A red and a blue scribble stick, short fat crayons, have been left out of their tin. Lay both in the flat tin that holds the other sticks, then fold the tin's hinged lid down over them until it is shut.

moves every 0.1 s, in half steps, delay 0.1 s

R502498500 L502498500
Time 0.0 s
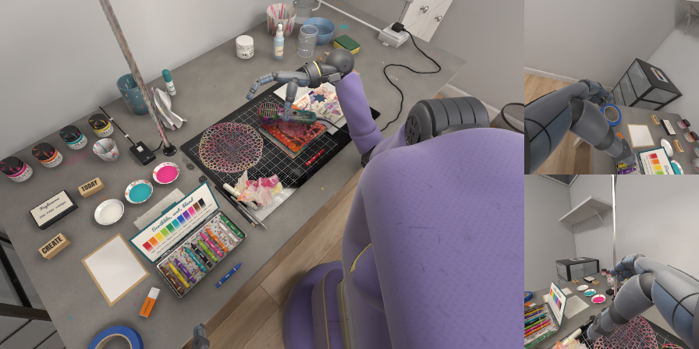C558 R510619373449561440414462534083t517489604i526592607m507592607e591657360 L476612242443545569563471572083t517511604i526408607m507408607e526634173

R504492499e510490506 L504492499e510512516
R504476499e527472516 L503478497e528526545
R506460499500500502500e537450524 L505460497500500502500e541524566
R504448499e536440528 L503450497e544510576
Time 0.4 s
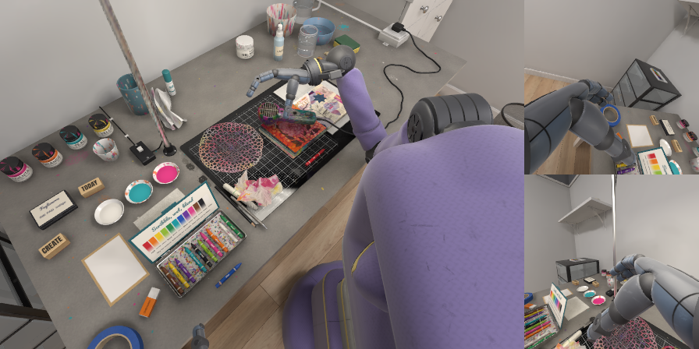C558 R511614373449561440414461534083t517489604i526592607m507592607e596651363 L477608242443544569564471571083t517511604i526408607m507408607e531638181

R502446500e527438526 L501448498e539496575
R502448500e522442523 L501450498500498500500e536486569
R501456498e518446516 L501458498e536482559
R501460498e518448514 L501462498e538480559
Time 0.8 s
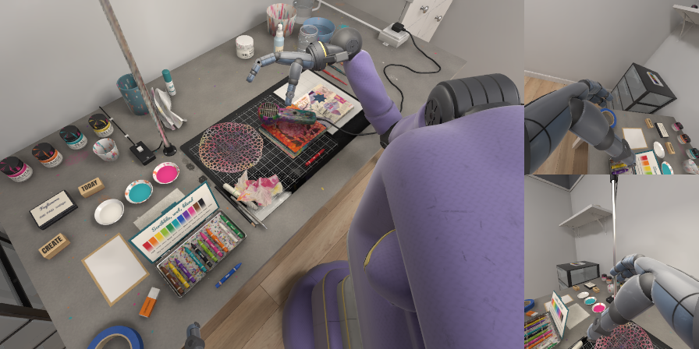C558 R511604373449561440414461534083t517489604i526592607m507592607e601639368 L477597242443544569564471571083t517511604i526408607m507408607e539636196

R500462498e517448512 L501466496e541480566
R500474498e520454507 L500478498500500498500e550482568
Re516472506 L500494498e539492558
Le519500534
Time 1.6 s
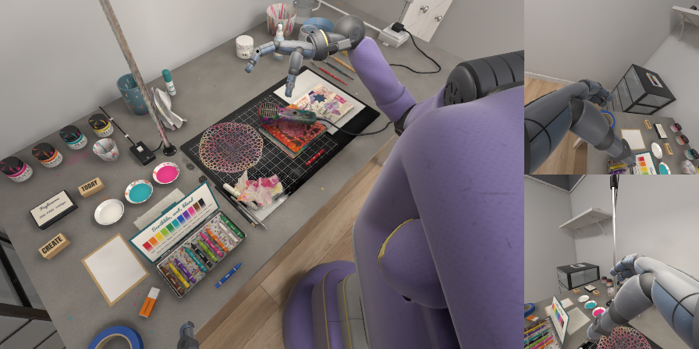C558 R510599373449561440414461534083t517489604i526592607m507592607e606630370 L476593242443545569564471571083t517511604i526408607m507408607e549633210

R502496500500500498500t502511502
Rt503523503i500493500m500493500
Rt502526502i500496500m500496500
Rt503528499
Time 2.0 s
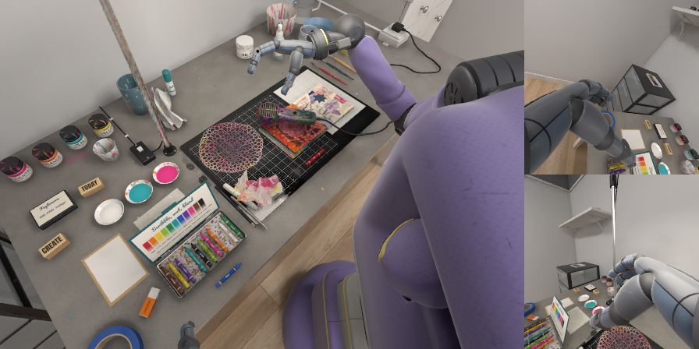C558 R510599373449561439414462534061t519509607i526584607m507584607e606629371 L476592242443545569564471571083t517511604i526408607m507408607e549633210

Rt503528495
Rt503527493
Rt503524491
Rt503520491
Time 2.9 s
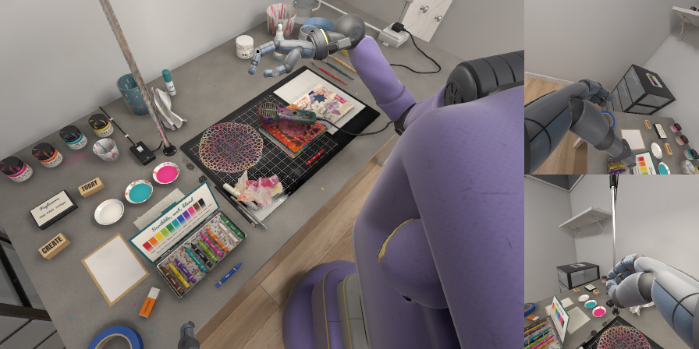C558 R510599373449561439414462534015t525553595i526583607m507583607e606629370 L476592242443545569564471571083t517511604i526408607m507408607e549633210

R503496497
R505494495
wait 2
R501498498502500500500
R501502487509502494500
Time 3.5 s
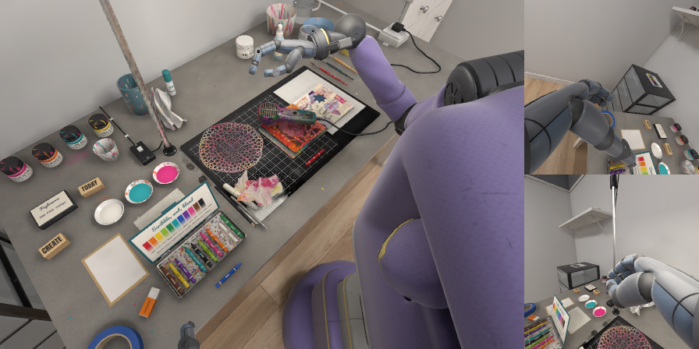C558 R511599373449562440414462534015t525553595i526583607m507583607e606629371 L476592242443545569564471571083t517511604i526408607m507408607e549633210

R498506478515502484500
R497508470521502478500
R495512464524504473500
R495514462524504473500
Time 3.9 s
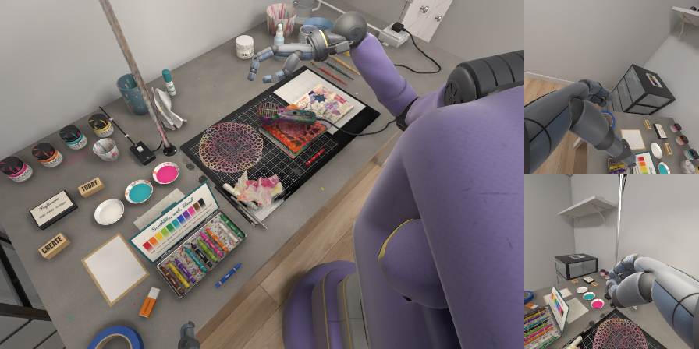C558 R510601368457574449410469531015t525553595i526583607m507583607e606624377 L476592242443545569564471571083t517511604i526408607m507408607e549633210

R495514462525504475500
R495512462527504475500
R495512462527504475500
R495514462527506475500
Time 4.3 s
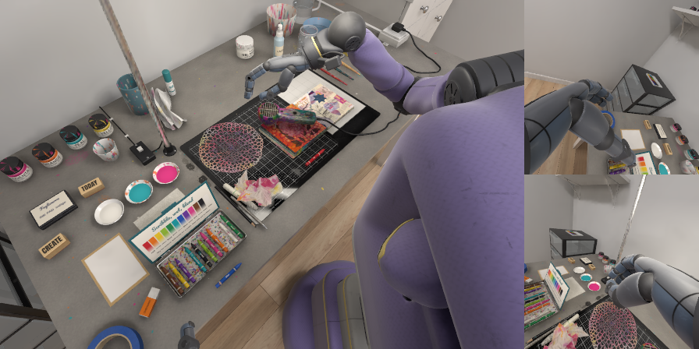C558 R509605361472589466406482530015t525553595i526583607m507583607e600615387 L476592242443545569564471571083t517511604i526408607m507408607e549633210

R495516462527506475500
R495514464525504477500
R496514466523504478500e427440531
R495518462522506480500e417476507
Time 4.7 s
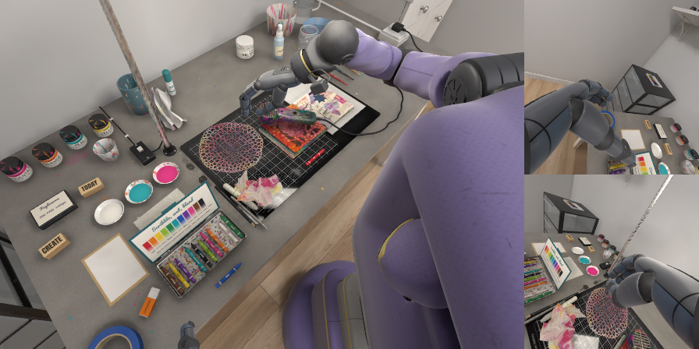C558 R507610353490599487405494532015t525553595i526583607m507583607e587601396 L476592242443545569564471571083t517511604i526408607m507408607e549633210

R495524456519508485500e415514480
R495528448515508486500e414536462
R492536436512510489500e417544449
R491544424507512494500e423536447
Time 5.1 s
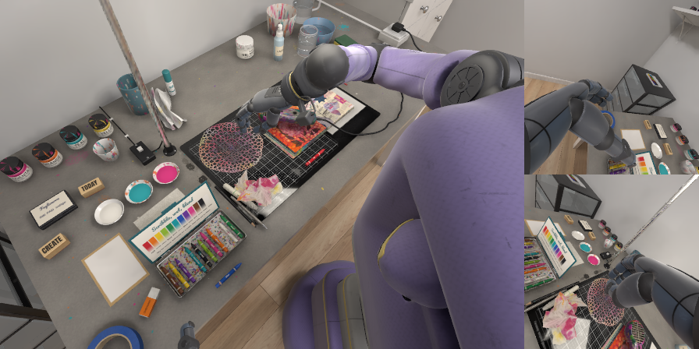C558 R506615345499600498407500537015t525553595i526583607m507583607e569607389 L476592242443545569564471571083t517511604i526408607m507408607e549633210

R492544426505512497500e435534448
R494542434505510495500e440516459
R494542436503510495500e436484475
R493548432501514498500e430470476
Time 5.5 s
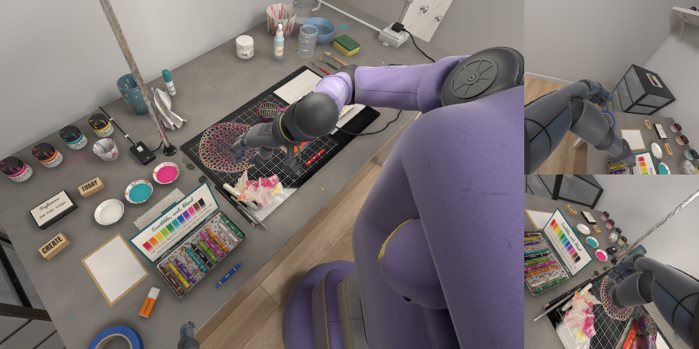C558 R503627329502600502411501546015t525553595i526583607m507583607e555609381 L476592242443545569564471571083t517511604i526408607m507408607e549633210

R491554424500516498500e429476462
R492562418499516504500e437496446
R493564417499516511500e449512439
R497560422502514516500e445498436
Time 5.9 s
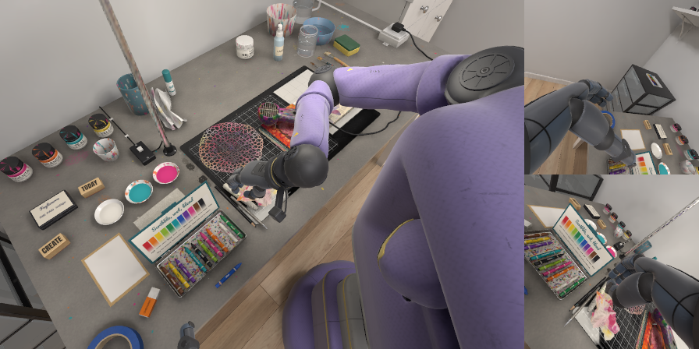C558 R501640313499600501418499557015t525553595i526583607m507583607e541608370 L476592242443545569564471571083t517511604i526408607m507408607e549633210

R497552431507512521500e429470433
R499548438512512522500e419448424
R498546445515512519500e418440405
R498544451517512518500e428442388
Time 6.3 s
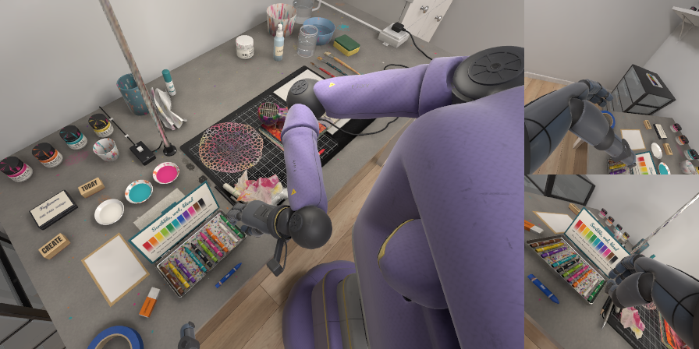C558 R499651299485598510425482563015t525553595i526583607m507583607e525599353 L476592242443545569564471571083t517511604i526408607m507408607e549633210

R499546449521512519500e446454367
R498548445524512521500e469474351
R497544447524512521500e489492358
R498536453519510518500e506506383
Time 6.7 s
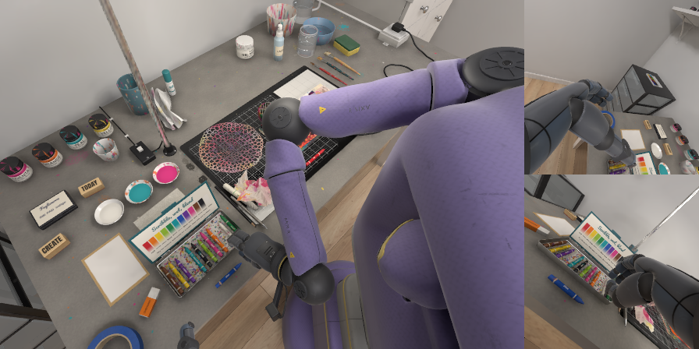C558 R498660290473593526433463565015t525553595i526583607m507583607e517592323 L476592242443545569564471571083t517511604i526408607m507408607e549633210

R500522469511506512500e510508427
R503508487505502505500
hold
hold
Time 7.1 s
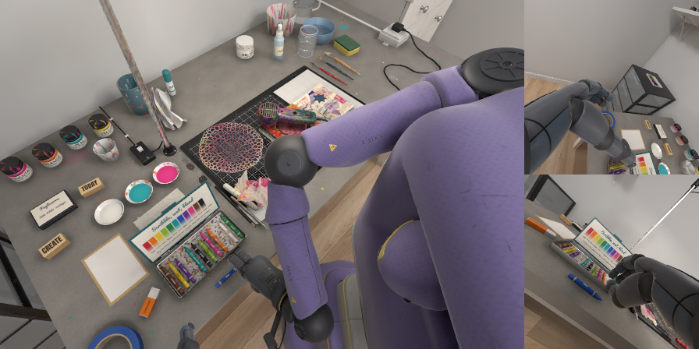C558 R497664285468588534439453564015t525553595i526583607m507583607e519594313 L476592242443544569564470571083t517511604i526408607m507408607e549633210

hold
R502498500
hold
R495504495
R472526480495498497500e514530497
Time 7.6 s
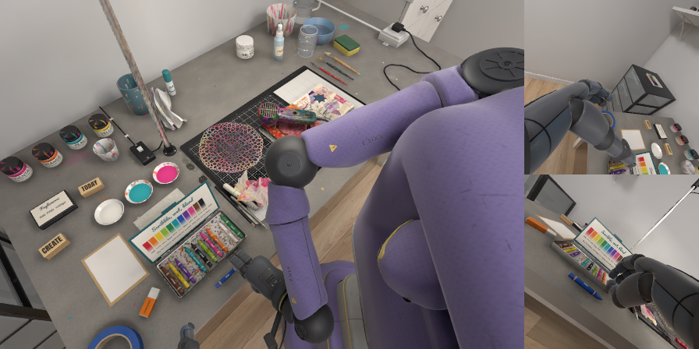C558 R497665284468588534439453564015t525553595i526583607m507583607e519594313 L476592242443545569564470571083t517511604i526408607m507408607e549633210

R459542469495498495500e522550498
R472540480497498497500e524550498
R490530492e521540501
R500522500e516528504
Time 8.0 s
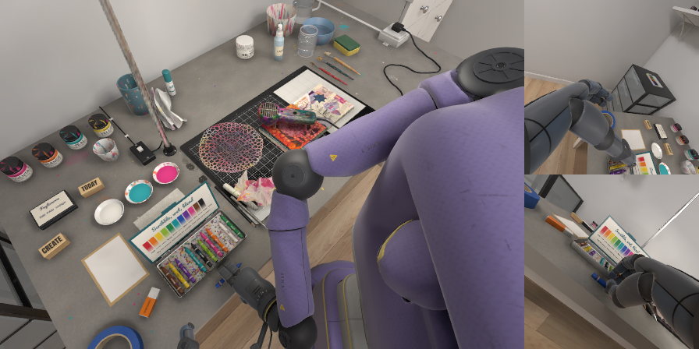C558 R490673280470590532437456564015t525553595i526583607m507583607e524604313 L476592242443545569564470571083t517511604i526408607m507408607e549633210

R502516501e511522501
R502508500
hold
Rt499499501
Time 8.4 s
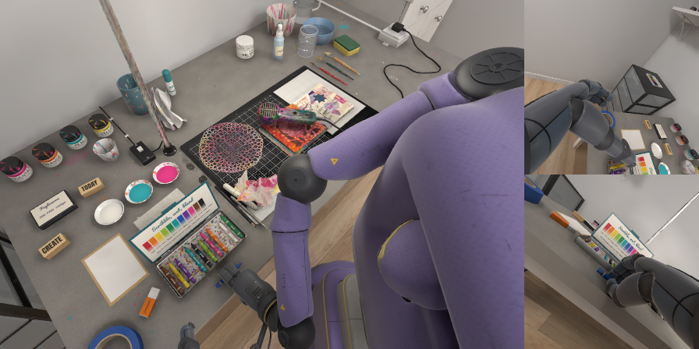C558 R491676280470590532437456564014t525554594i526583607m507583607e525606313 L476592242443544569564470571083t517511604i526408607m507408607e549633210

Rt499498502
Rt498497502i500495500m500495500
Rt498496502
Rt500496502i500495500m500495500
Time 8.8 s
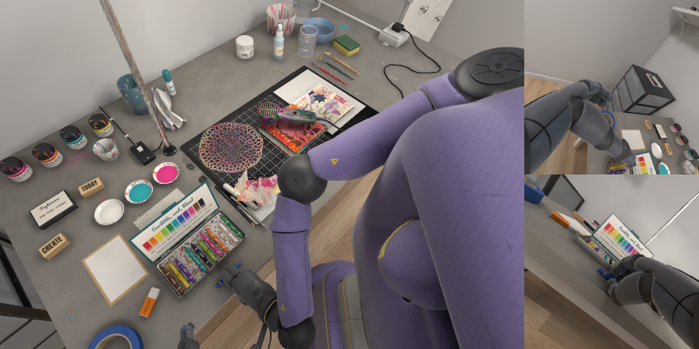C558 R491676280469590532437456564010t524554594i526580607m507580607e525606313 L476592242443544569564470571083t517511604i526408607m507408607e549633210

Rt499497501i500495500m500495500
Ri500495500m500495500
Rt500498501i500495500m500495500
Rt502497502i500495500m500495500
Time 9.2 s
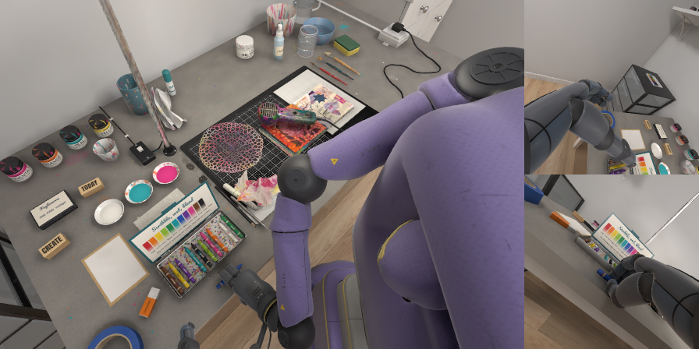C558 R490676280469590532437456564007t524553594i526576607m507576607e525606313 L476592242443545569564470571083t517511604i526408607m507408607e549633210

Ri500495500m500495500
Rt502499502i500495500m500495500
Rt500501501
Rt499502501i500495500m500495500
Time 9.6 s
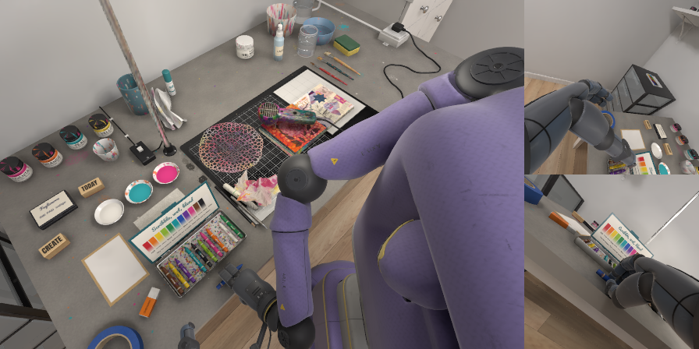C558 R490675280469590532437456564005t526553595i526573607m507573607e525606313 L476592242443544569564470571083t517511604i526408607m507408607e549633210

hold
hold
Rt499499500
R504500501t499498500
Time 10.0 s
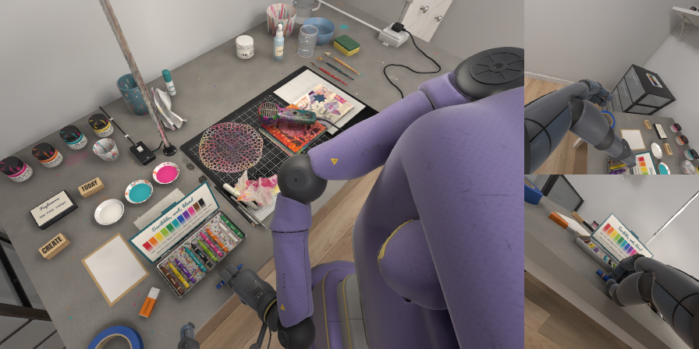C558 R490675280469590532437455564004t525554595i526573607m507573607e525606313 L476592242443545569564470571083t517511604i526408607m507408607e549633210

R504492501
R504486501500498498500t499497500e500502515
R502478501498488500500t499498500e497502530
R503474503497478503500t499500500i500497499m500497499e494500543
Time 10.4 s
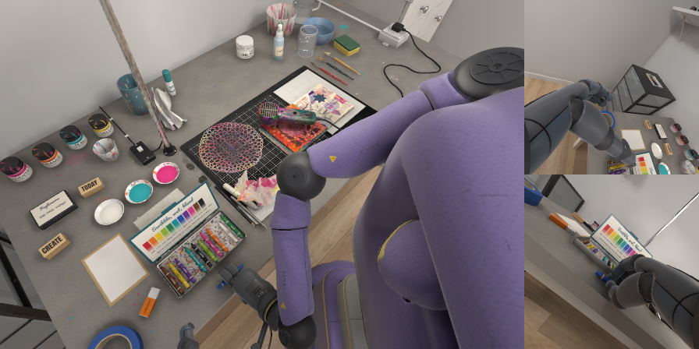C558 R491672280467590529433456560004t524550596i526570607m507570607e525606316 L476592242443544569564470571083t517511604i526408607m507408607e549633210

R502472508497470505500t500503499e490492550
R500474508498464507500i500497499m500497499e485480547
R500474508500462506500t500503499i500497500m500497500e486476549
R499476511501462506500t500503499i500496500m500496500e493486555
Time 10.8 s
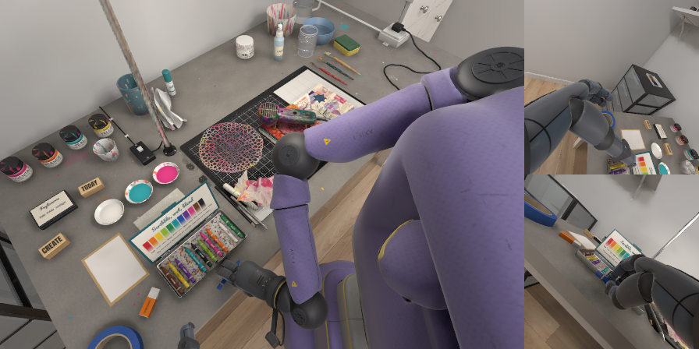C558 R490668281459589520423454544003t524551596i526569606m507569606e522603327 L476592242443544569564470571083t517511604i526408607m507408607e549633210

R495478512501464506500e502494564
R491480513501464506500e506496566
R487482514503462503500e504486563
R481486515505462503500e495472555
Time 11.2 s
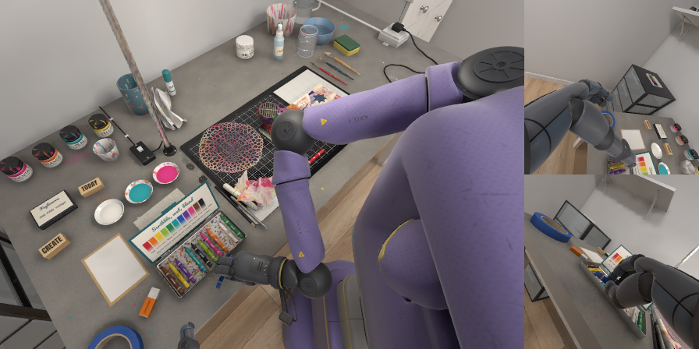C558 R488663284451587507415451518002t524551596i526569607m507569607e523601340 L476592242443545569564470571083t517511604i526408607m507408607e549633210

R477490516505462503500e491460548
R477494516504462501500e495462547
R477494516505462497500e508472556
R477496516505462497500e518486563
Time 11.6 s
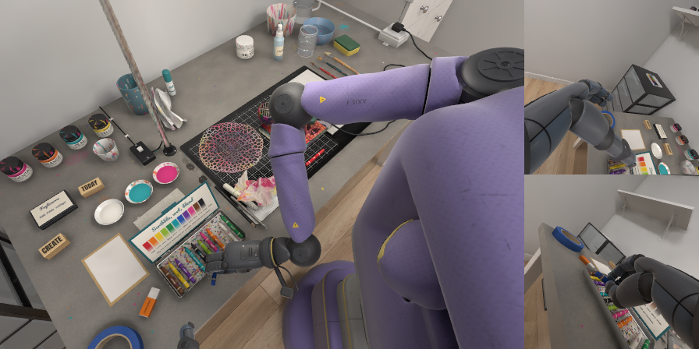C558 R482662287451587497413451491002t524551596i526569607m507569607e522594351 L476592242443544569564470571083t517511604i526408607m507408607e549633210

R475494515505464495500e517482558
R475496515506464492500e512474547
R473496515504462493500e515478544
R475498515504462491500
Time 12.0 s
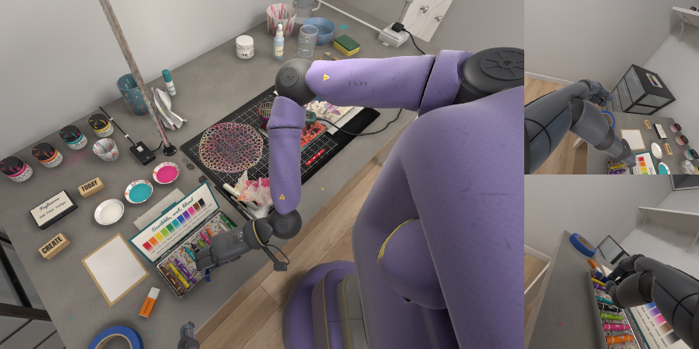C558 R477662290458590488417456465002t524551596i526569607m507569607e526589363 L476592242443545569564470571083t517511604i526408607m507408607e549633210

R476500512504464491500
R473498509502464491500
R476502510501464489500
R478504510501464487500
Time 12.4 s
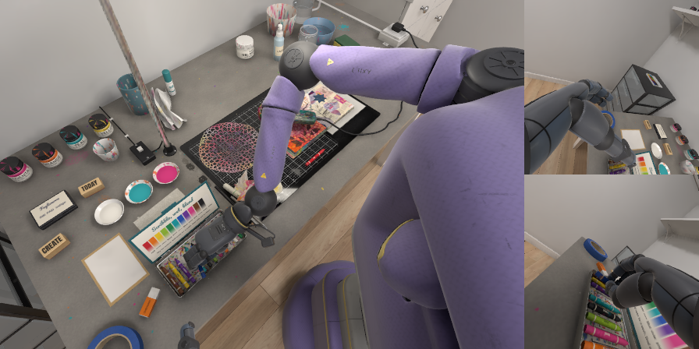C558 R472663292467593481425462446002t524551596i526569607m507569607e527584367 L476592242443545569564470571083t517511604i526408607m507408607e549633210

R485506506499470490500
R490506502500480494500
R498504500499490496500
hold
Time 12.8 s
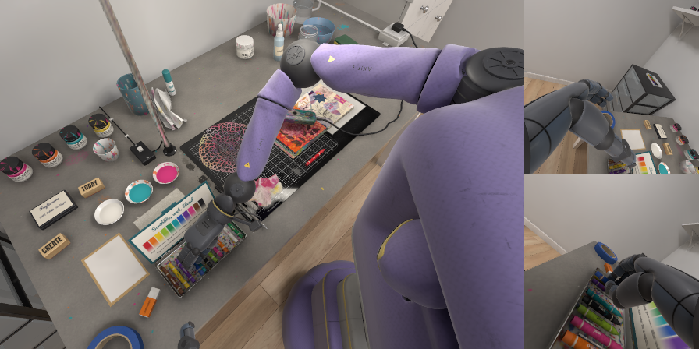C558 R469665293476594476433466434002t524551596i526569607m507569607e528586367 L476592242443545569564471571083t517511604i526408607m507408607e549633210

R502498500500498500500
hold
hold
R490502502
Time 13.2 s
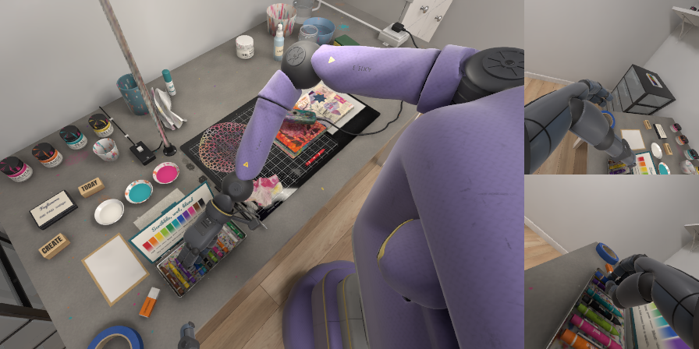C558 R469665293477594476433466434002t524551596i526569607m507569607e528586368 L476592242443545569564471571083t517511604i526408607m507408607e549633210

R481506505
R484514504500498500500
R492518500
R498520500
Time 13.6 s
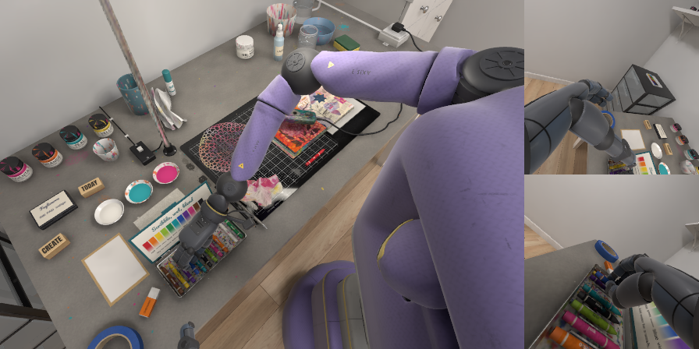C558 R466668294477594476434466433002t524551596i526569607m507569607e529591366 L476592242443545569564471571083t517511604i526408607m507408607e549633210

R502518500
hold
hold
hold
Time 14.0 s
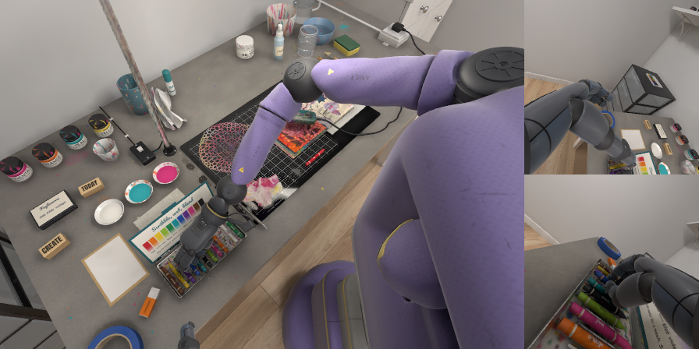C558 R466671294477594476434466433002t524551596i526569607m507569607e530594366 L476592242443545569564471571083t517511604i526408607m507408607e549633210

R502498500
Rt498502498i500505500m500505500
Rt498503498
Rt499504497i500505500m500505500
Rt499504498i500505500m500505500
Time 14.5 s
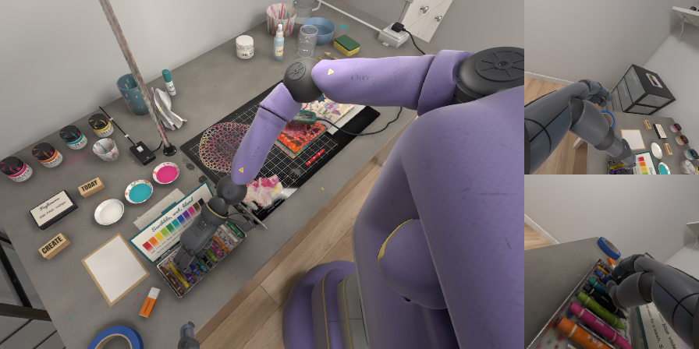C558 R466671294477594476434466433005t523553595i526573607m507573607e530594366 L476592242443545569564471571083t517511604i526408607m507408607e549633210

Rt500501500i500505500m500505500
Rt500499501i500505500m500505500
Ri500505500m500505500
Ri500504500m500504500
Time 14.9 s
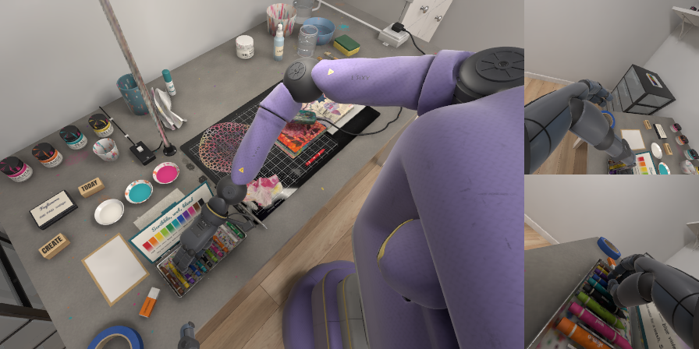C558 R466671294477594476434466433008t523555595i526578607m507578607e530594366 L476592242443545569564471571083t517511604i526408607m507408607e549633210

hold
Rt500499500
hold
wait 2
R506472500501506506500
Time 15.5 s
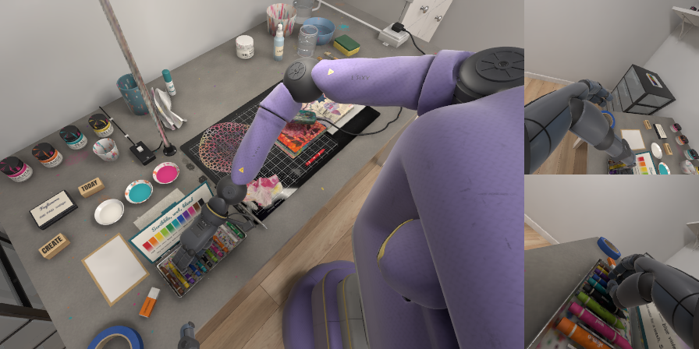C558 R466671294476594476434466433013t523553595i526582607m507582607e530594366 L476592242443545569564471571083t517511604i526408607m507408607e549633210

R512446505503514512500e487442514
R522434515502524516500e493434522
R535438524501530518500e508452533
R548448535501532520500e522476540
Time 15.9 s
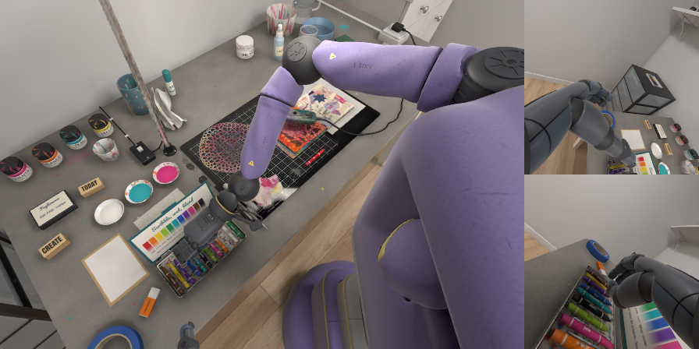C558 R470659297463591481428459444013t523553595i526582607m507582607e529582371 L476592242443545569564470571083t517511604i526408607m507408607e549633210

R556458544501532520500e534498543
R562468548499532521500e540514544
R566476549497532521500e545526540
R569484553495532522500e555540540
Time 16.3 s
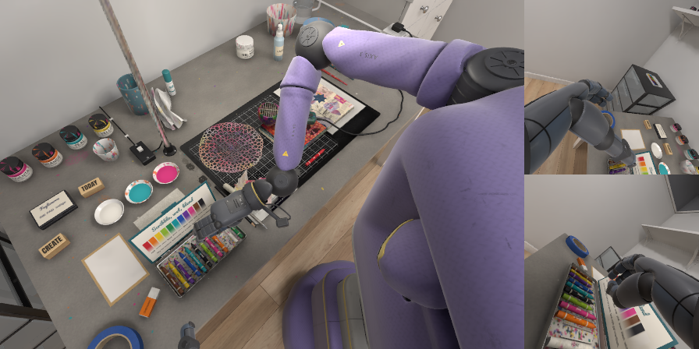C558 R482652308447584492424448462013t523553595i526582607m507582607e538584381 L476593242443545569564470571083t517511604i526408607m507408607e549633210

R572488556493532520500e563546538
R575494559492532518500e560542532
R577496561492534517500e554532526
R580500564489534513500e551526520
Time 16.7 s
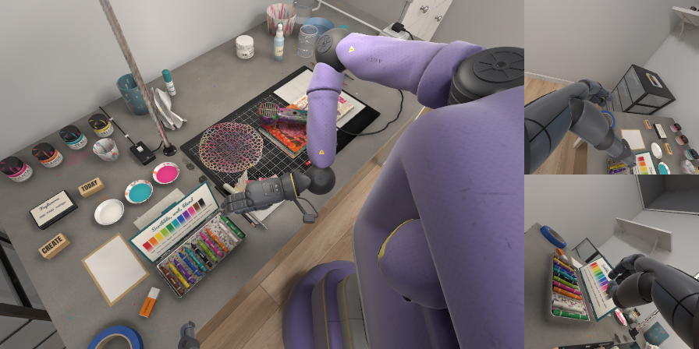C558 R498650321435576501425436484013t523553595i526582607m507582607e551592388 L476592242443545569564471571083t517511604i526408607m507408607e549633210

R583502566488534511500
R585504567489536507500e562524524
R585504567488536503500e566520523
R583504568487536499500e567512522
